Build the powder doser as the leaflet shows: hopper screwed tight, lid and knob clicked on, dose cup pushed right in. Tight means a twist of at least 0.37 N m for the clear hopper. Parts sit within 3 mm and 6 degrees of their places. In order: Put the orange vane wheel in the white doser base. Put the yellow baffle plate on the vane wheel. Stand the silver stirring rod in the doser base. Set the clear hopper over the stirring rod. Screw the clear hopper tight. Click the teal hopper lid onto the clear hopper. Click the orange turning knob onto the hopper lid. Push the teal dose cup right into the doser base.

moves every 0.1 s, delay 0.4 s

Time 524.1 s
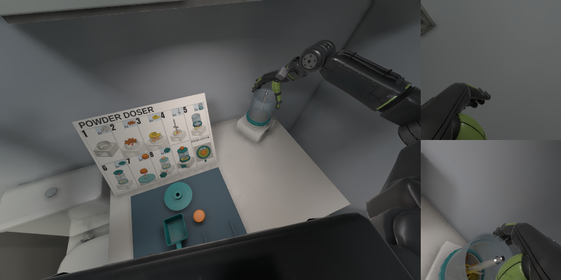C553 R554597375501600499439502579096t515482620i521612621m504612622r488612619l472610598e613557296 L351519279538482591589534469096t515512623i521394624m504394625r487393622l472396602e386604214 E490553

R499499498500455501500
R500499499500467500500
R501498499500484500500
hold
hold
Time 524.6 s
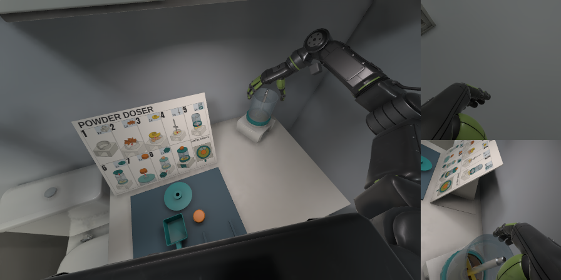C553 R554597375501600499400501506096t515482620i521612621m504612622r488612619l472610598e603559306 L351519279538483591589534469096t515512623i521394624m504394625r487393622l472396602e386604214 E490553

hold
R501500499
Rt500503503i500496503m500495503r500496503l500492505
R500500499t500504503
Rt500505502i500494503m500495502r500495502
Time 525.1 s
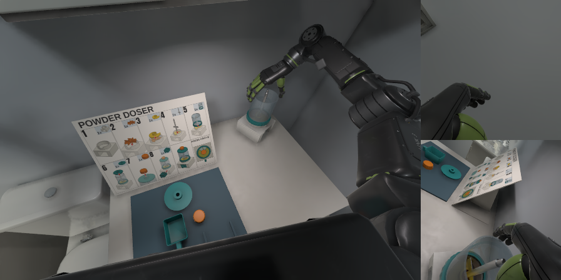C553 R554597375500600499401500484096t515482620i521612621m504612622r488612619l472610598e595558311 L351519279538482591589534469096t515512623i521394624m504394625r487393622l472396602e386604214 E490553

R501500499500501500500t500507503i500493503m500494501r500493501l500499501
Ri500498501m500494500
R502502499500502500500t500499500m500495500r500495500
R502505499500504500500m500495500r500495500l501498501
R501506499500513500500t501509503i499496501m500499500l501496502
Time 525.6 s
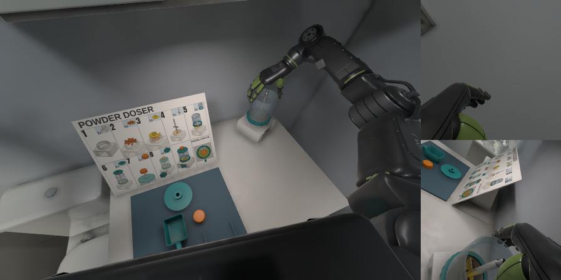C553 R554597375501600499401501484096t515487622i521608623m504607625r488607621l472602603e595558311 L351519279538482591589533469096t515512623i521394624m504394625r487393622l472396602e386604214 E490553

R502506500501524499500t501521505i499490503m500497500
R502506500501536499500t501515504i499494502m500499500l500498501
R502507500500544500500
R503507500500548500500t502514505
R502507500500549500500i499494502
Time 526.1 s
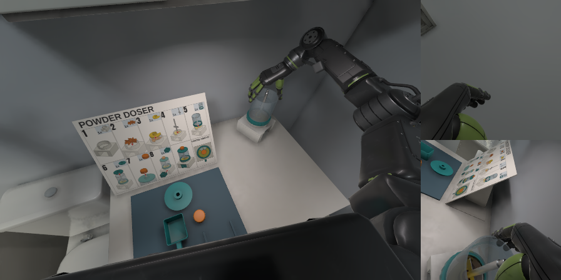C553 R554598375501600500400501498096t514484622i522608623m504601625r488599622l472600605e598559310 L351519279538482591589533469096t515512623i521394624m504394625r487393622l472396602e387604214 E490553

R502508500501549500500
R502508499501548500500
R502508499501548500500
R503508499501549500500
R503508499501549500500
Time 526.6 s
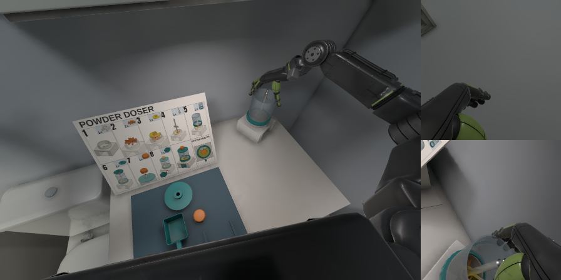C553 R553598375502600499431502572096t514485621i522609623m504602625r488598622l472599605e611559298 L351519279538482591589534469096t515512623i521394624m504394625r487393622l472396602e386604214 E490553

R503508499501549500500t502510503i499492503
R503507499501549500500
R503507498501545499500
R503507498500539499500
R502507498500528499500
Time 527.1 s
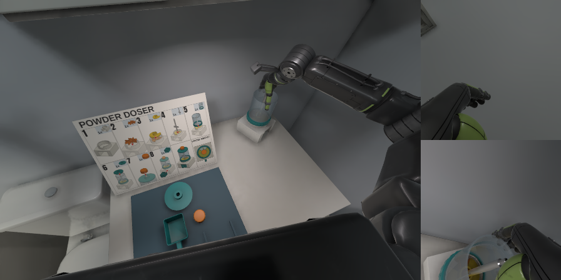C553 R553598376501600500512500599096t515488623i522609623m504602625r488598622l472599605e610559300 L351519279538482591589533469096t515512623i521394624m504394625r487393622l472396602e387604214 E490553

R502507497500514499500
hold
Rt499508503m500497501
hold
R501503498t499505501i499496501m500499500
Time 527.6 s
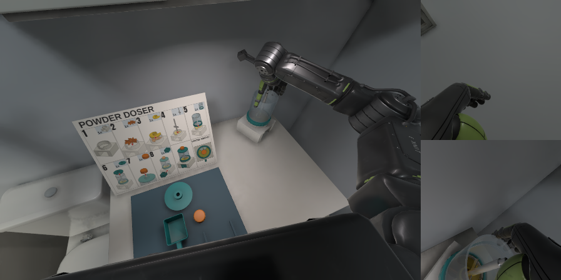C553 R554599376500600500570500571096t516488623i522608623m504602625r488598622l472599605e597561310 L351519279538482591589533469096t515512623i521394624m504394625r487393622l472396602e387604214 E490553

R501497500t501503501i500501500m500500499
R501494501t501501501i500502499m500502500r500502500l500502499
R500494500t501499500i500504498m500505500r500505500l500503498
R501497499501492499500t500497497i500507496m500510497r500512498l500508495
R501499499500477500500i499504497r500512497
